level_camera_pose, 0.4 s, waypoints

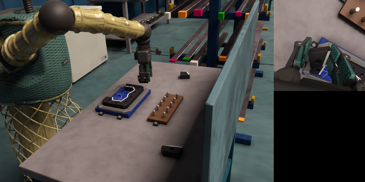R 3 589 1279, 2 100 0, -23 0 -97, 48. Base. Camera 687, -4 47 88, 100 8 0
R501647570502600500477500403048 B500500500

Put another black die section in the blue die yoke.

R476647558500600500538500407037
